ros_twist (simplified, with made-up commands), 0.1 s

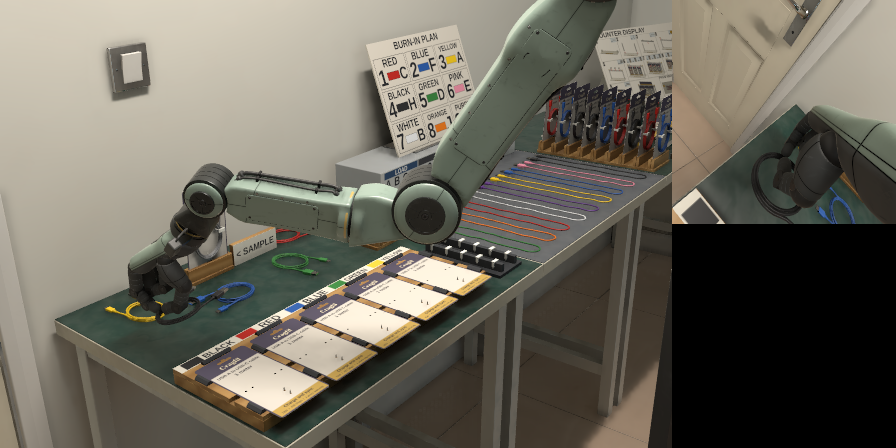R 723 189 53, -3 -3 -100, 100 6 -3, 0, tips 22 45 128, 25 66 131, 8 54 76, -13 52 68. Base. Camera -150 1061 679, 48 -80 -37, -87 -50 -4

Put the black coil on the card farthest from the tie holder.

twist: {linear: {x: -0.133, y: 0.042, z: 0.001}, angular: {x: -0.02, y: 0.23, z: 0.66}}
gripper: {position: 0.000}
thumb: {thumb_x: 0.000, thumb_y: 0.000, thumb_z: 0.000}
index: {index_x: 0.000, index_y: 0.000, index_z: 0.000}
middle: {middle_x: 0.000, middle_y: 0.000, middle_z: 0.000}
ring: {ring_x: 0.000, ring_y: 0.000, ring_z: 0.000}
cmd_vel: {linear: {x: 0.000, y: 0.000}, angular: {z: 0.00}}
